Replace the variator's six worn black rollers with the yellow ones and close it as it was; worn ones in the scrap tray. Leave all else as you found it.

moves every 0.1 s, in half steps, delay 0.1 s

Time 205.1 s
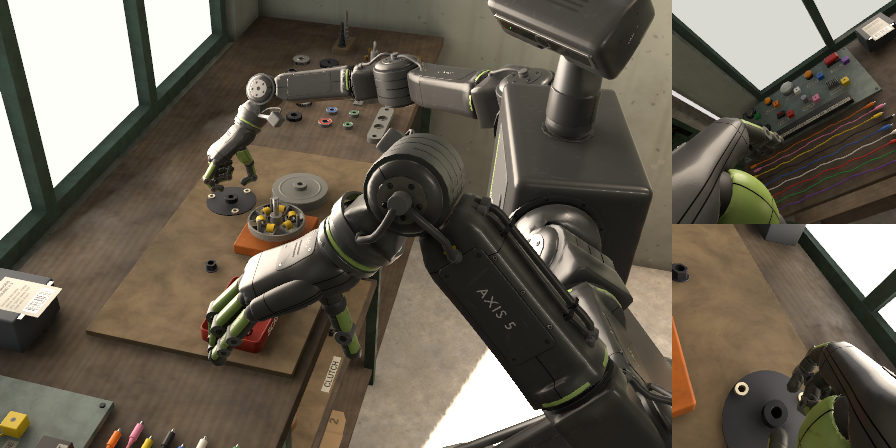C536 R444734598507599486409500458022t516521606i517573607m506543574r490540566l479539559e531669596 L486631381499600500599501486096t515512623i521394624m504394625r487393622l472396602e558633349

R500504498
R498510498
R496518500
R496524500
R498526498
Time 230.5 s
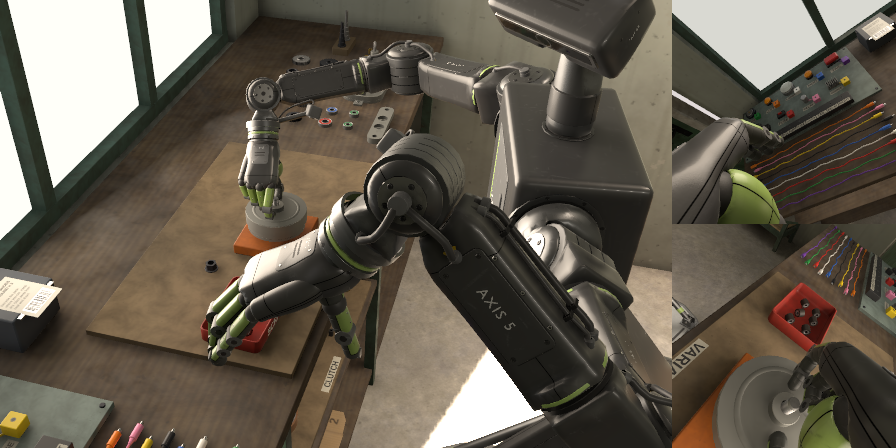C536 R469723564513599499483501401027t516518606i516575608m507545569r490541561l478540556e537665601 L486631381499600500599501486096t515512623i521394624m504394625r487393622l472396602e558633349

Rm500499504r500500502l500500502
Rr500500502l500500502
Ri499500500
R502498500r500500502
R502492500r500499501
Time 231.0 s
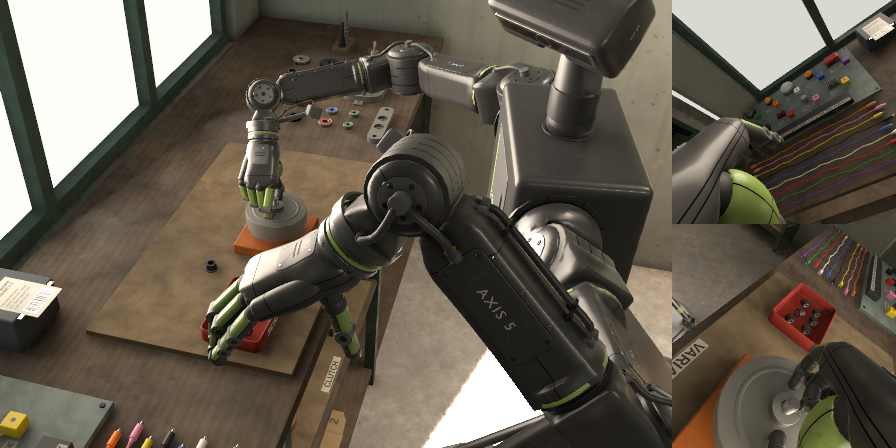C536 R469723564513599499483501401025t517519606i516575607m507544574r490541565l478539559e537665601 L486631381499600500599501486096t515512623i521394624m504394625r487393622l472396602e558633349

R502482500r500499501
R500464500
R494452496500500502500t500504500i500495500e496476502
R476444483500500504500
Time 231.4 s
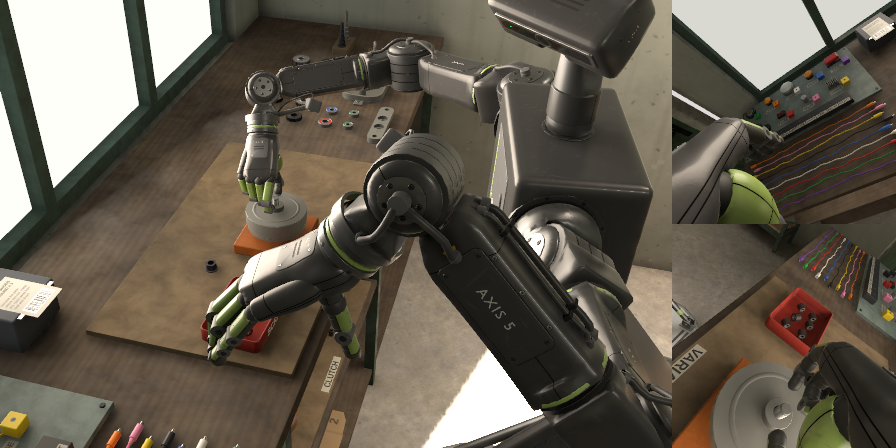C536 R469718563513599499483501401025t517519606i516575607m507544574r490540566l478539559e537664601 L486631381499600500599501486096t515512623i521394624m504394625r487393622l472396602e558633349

R455446465500500506500i501495500
R431466445500498508500i500497500
R413492436500498510500i500498500
R413528434500500510500i500499500
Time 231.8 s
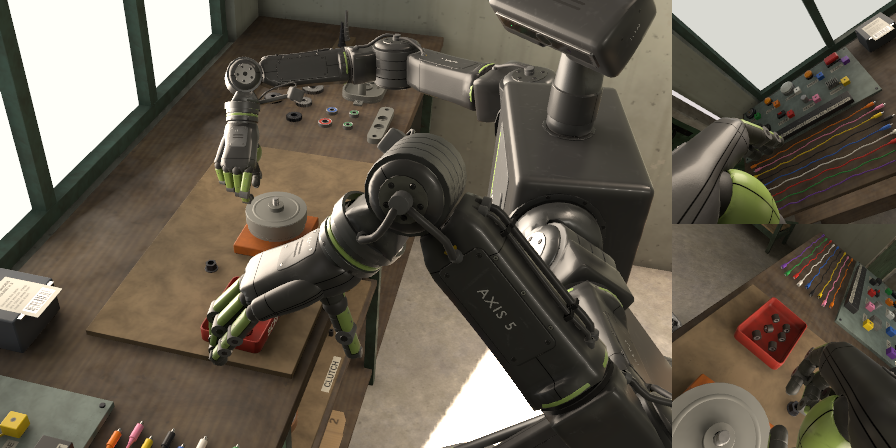C536 R454710552507600499484500401018t517523606i517569607m507544574r490540566l478539559e524660592 L486631381499600500599501486096t515512623i521394624m504394625r487393622l472396602e558633349

R423558442502500510500t500502499i500497499r500500499
R441584453502498510500t500502500i500499500r499500500
R459594469t500503499i500496499r500500499e465536433
R480578484500500506500t501500501i500501501r500500501
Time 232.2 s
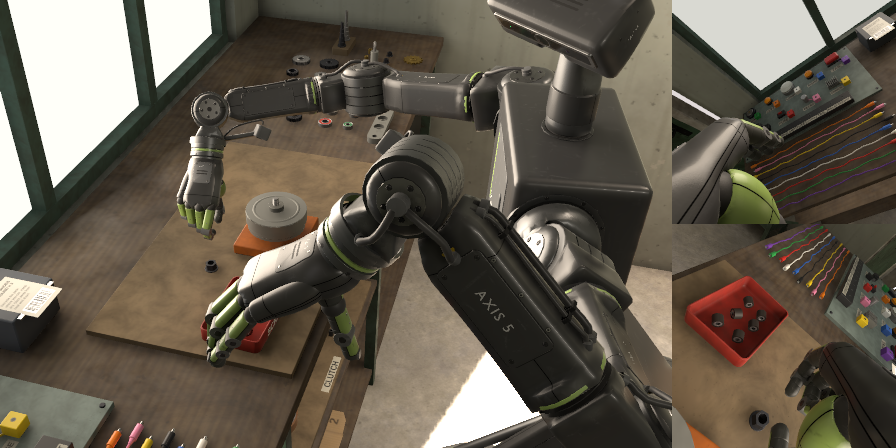C536 R441723542502600500484500401015t517525606i517568607m507544574r490540565l478539559e515665579 L485631381499600500599501486096t515512623i521394624m504394625r487393622l472396602e558633349

R492552496
R498524502t500499501
hold
hold
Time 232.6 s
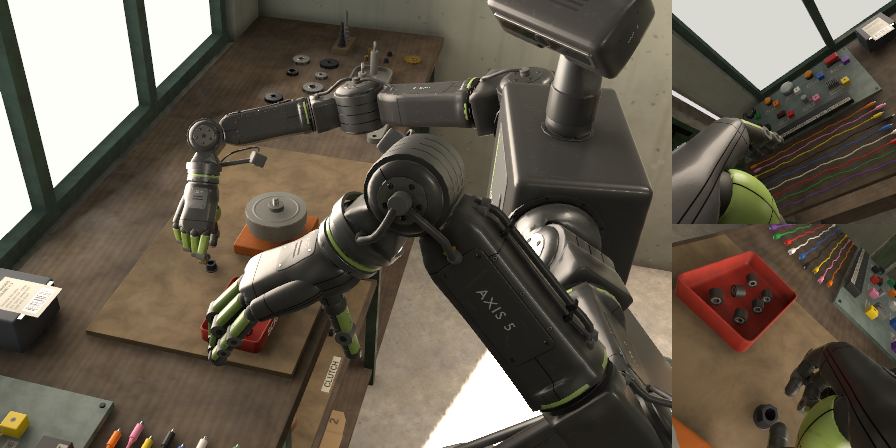C536 R439733541500600500484500401016t517525607i517568608m507544574r490540566l478539559e511670572 L486631381499600500599501486096t515512623i521394624m504394625r487393622l472396602e558633349

hold
R504508502
R504518500500498500500
R502528500
R502532500
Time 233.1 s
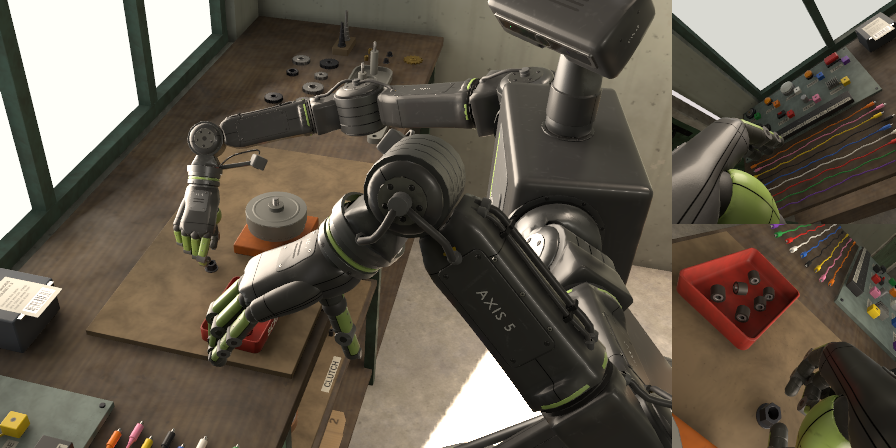C536 R439735541500600500485500401016t517525607i517568608m507544574r490540566l478539559e511671571 L486631381499600500599501486096t515512623i521394624m504394625r487393622l472396602e558633349

R502524502
R502514502
hold
hold
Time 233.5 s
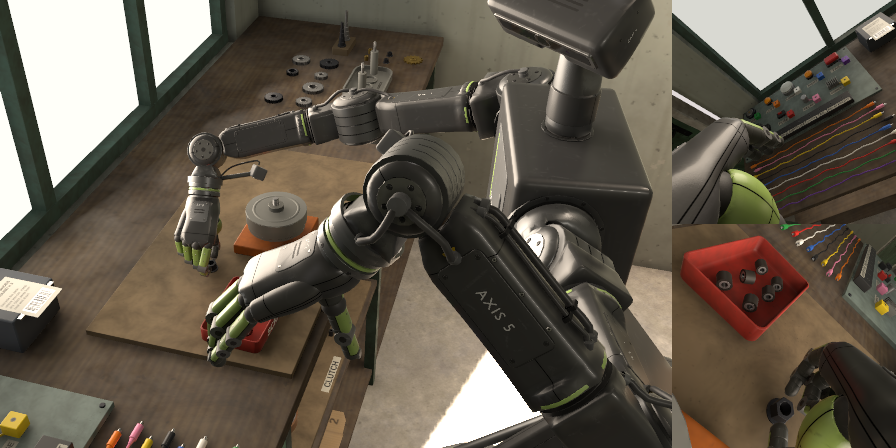C536 R439741541500600500485500401016t517525607i517568608m507544574r490540566l478539559e511674568 L486631381499600500599501486096t515512623i521394624m504394625r487393622l472396602e558633349

Rt500505500i500495500
hold
Ri501495500
Rt501502500i501495500
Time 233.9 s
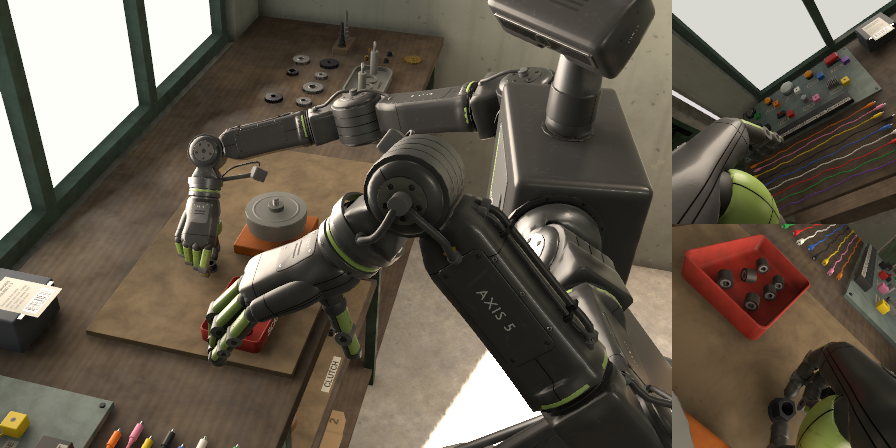C536 R439741541500600500485500401011t517528607i517565608m507544574r490540566l478539559e511674568 L486631381499600500599501486096t515512623i521394624m504394625r487393622l472396602e558633349

Ri501495500
Rt500502500i500497500
Rt500501498i500497498r500500499
Rt500505496i501494496m500500497r500500497l501500498
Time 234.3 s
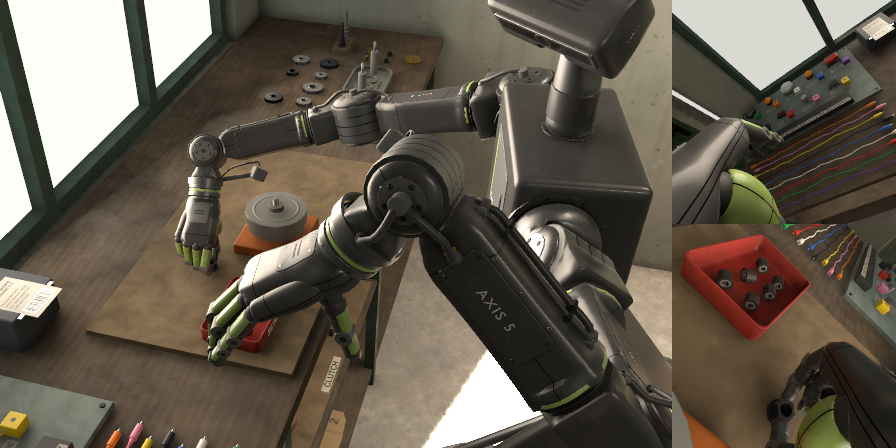C536 R439741541500600500485500401008t518530607i518561609m507544574r490540566l478539559e511674568 L486631381499600500599501486096t515512623i521394624m504394625r487393622l472396602e558633349

Rt501509495i502491494
Ri502492495m500500497r500500497l501501497
Rt501509496i502489495m500500497r500500497
Rt500509496m500500497r500500497l501500498
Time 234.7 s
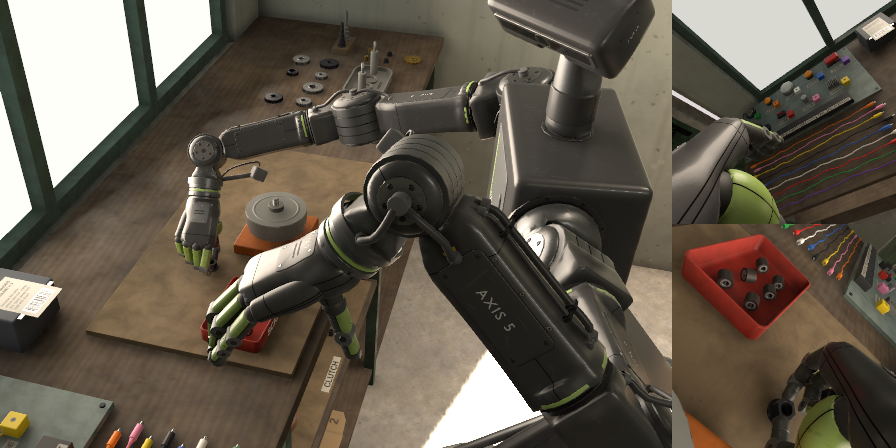C536 R439741541500600500485500401006t518531606i518561608m507544571r490540563l479539557e511674568 L486631381499600500599501486096t515512623i521394624m504394625r487393622l472396602e558633349

Rm500500497r500500497l500500498
hold
R502492502500498500500m500500497r500500497l500500498
R504480502500496500500
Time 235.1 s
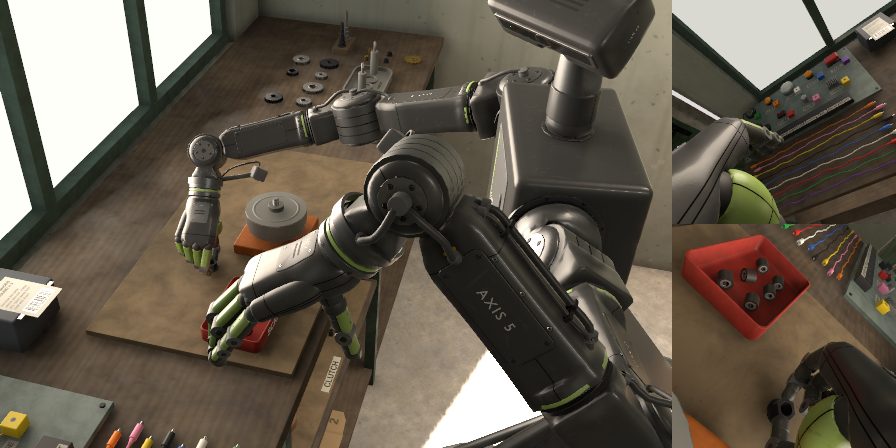C536 R439741541500600500485500401006t518531607i518561608m507544568r490540560l479540555e511674568 L486631381499600500599501486096t515512623i521394624m504394625r487393622l472396602e558633349

R508460504500488500500m500500497r500501498l500501498
R512446508500480500500
R516438512500472500500
R520442516500466500500m500501498r499501499l500501499
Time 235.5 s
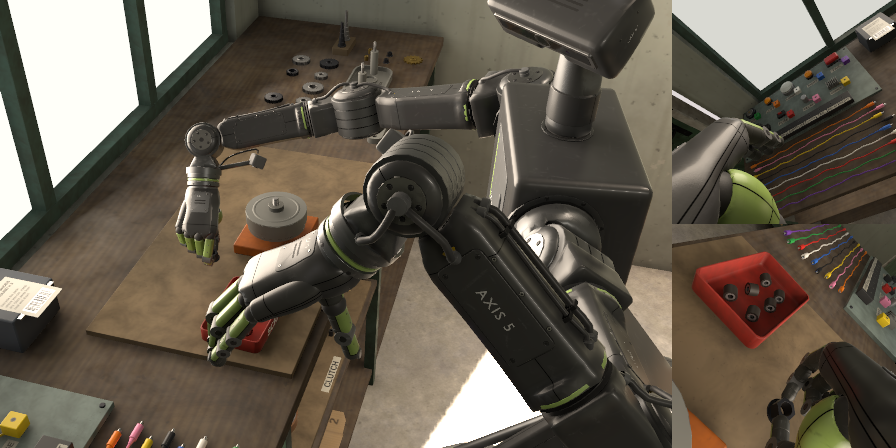C536 R440734542500600500494500400006t518531607i518561608m507544564r491541558l479541552e510671570 L486631381499600500599501486096t515512623i521394624m504394625r487393622l472396602e558633349

R522448516498462500500
R524458515498462498500
R524464517500462498500r500501499l500500499
R524470517500462500500
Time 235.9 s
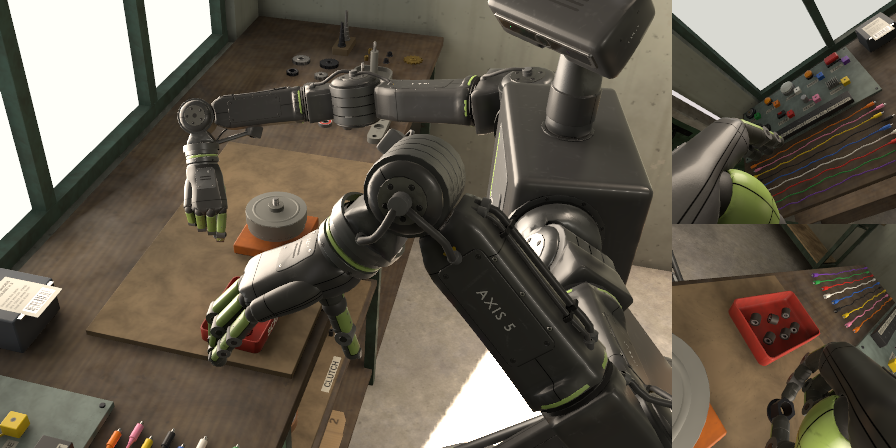C536 R444723545500600500521500402006t518531607i518561608m507545562r490541557l478542552e509665569 L486631381499600500599501486096t515512623i521394624m504394625r487393622l472396602e558633349

R526474517500462500500
R528478519500462500500e492480496
R526478517500462500500
R526480517500462498500
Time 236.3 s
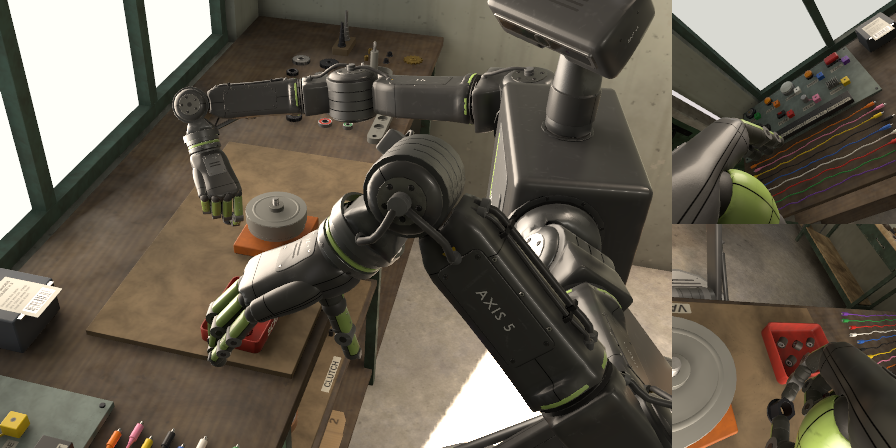C536 R449718548499600500548500413006t518531607i518561608m507545562r490542556l478542551e507661568 L486631381499600500599501486096t515512623i521394624m504394625r487393622l472396602e558633349

R526484517500462498500
R526486517500462500500
R528488519502462500500
R528488519500462500500
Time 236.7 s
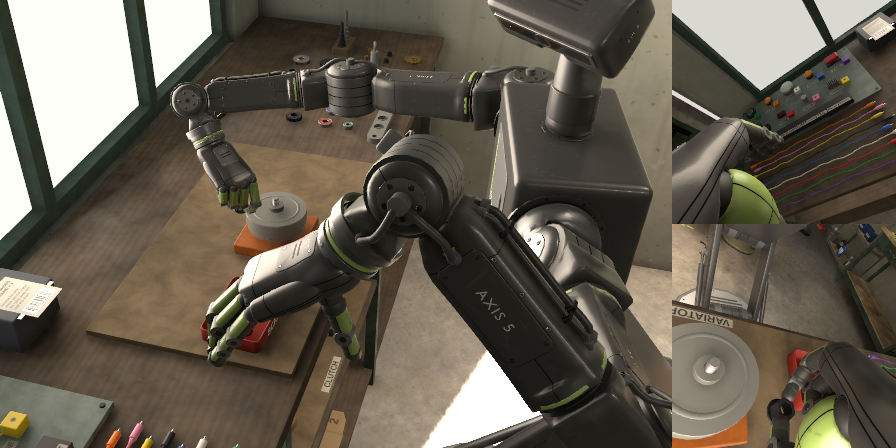C536 R454714552499600500572500430006t518531607i518561608m507545562r490542556l478542551e507659569 L486631381499600500599501486096t515512623i521394624m504394625r487393622l472396602e558633349

R526490517500462500500
R524490517500464498500
R526492517500462498500e504486512
R526494517500462500500e504476518
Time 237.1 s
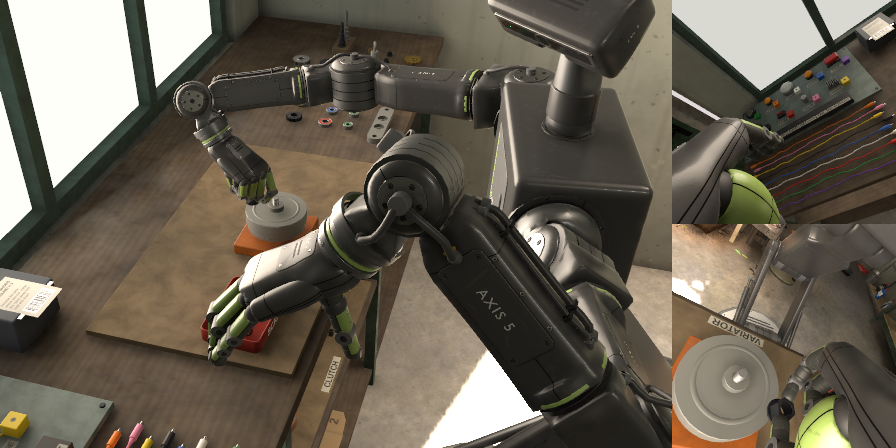C536 R460712556500600500590500457006t518531607i518561608m507545562r490542556l478542551e509657573 L486631381499600500599501486096t515512623i521394624m504394625r487393622l472396602e558633349

R526496517500462500500e506476518
R524496517500462500500e508480516
R524496517500464500500e506482516
R524498517500464498500e510484516
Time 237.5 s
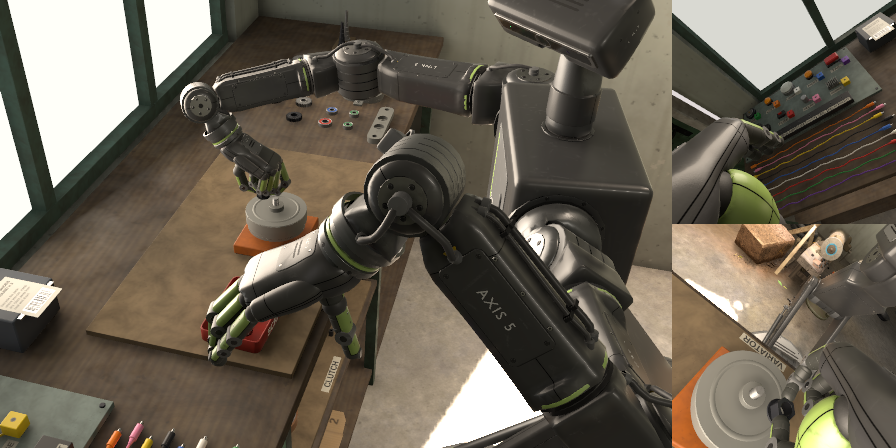C536 R465711559499600500598501481006t518531607i518561608m507545562r490542556l478542551e511653576 L486631381499600500599501486096t515512623i521394624m504394625r487393622l472396602e558633349

R522498516500464498500
R518500514500466500500e508484514
R514500510498474500500e506484508
R510498506500484500500i502488493r500501500e504488504
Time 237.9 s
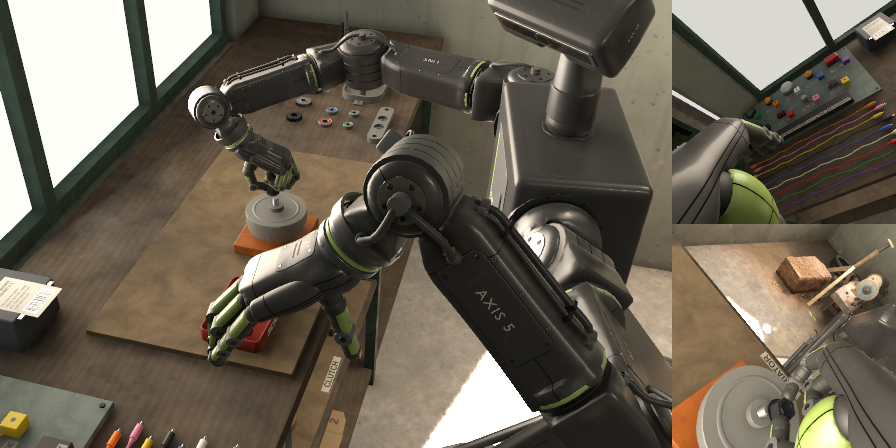C536 R470712563499600500599501511006t518531607i518561608m507545562r490542556l478542551e513649581 L486631381499600500599501486096t515512623i521394624m504394625r487393622l472396602e558633349

R504498504500494500500e500494500
hold
hold
hold
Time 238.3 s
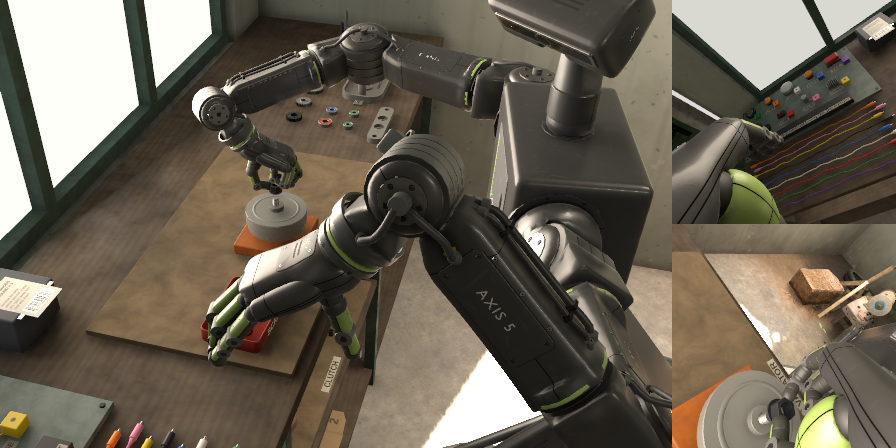C536 R470712563500600500599500516006t518531607i518561608m507545562r490543556l478542551e513648581 L486631381499600500599501486096t515512623i521394624m504394625r487393622l472396602e558633349

R502502500502500500500
R502508500504500498500
R502512500506500498500
R500514502506500498500
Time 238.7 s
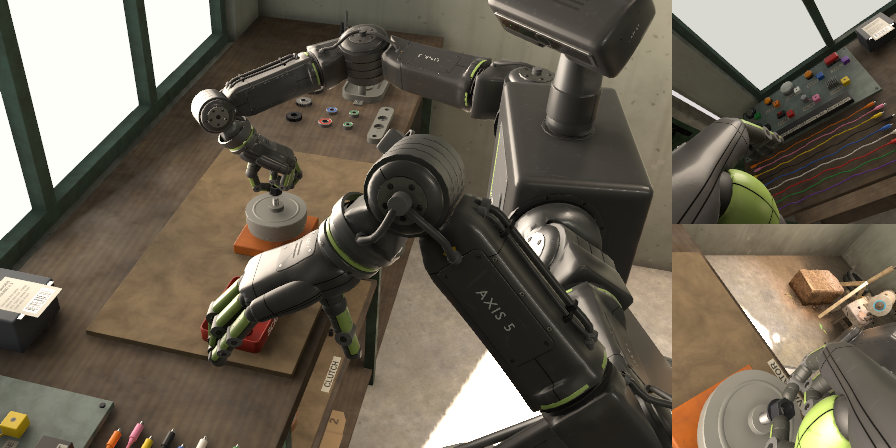C536 R470713563501600501599499516006t518531607i518561608m507545562r490543556l478542551e513649580 L486631381499600500599501486096t515512623i521394624m504394625r487393622l472396602e558633349

R500514502
R502514502
R504510502
R504506502
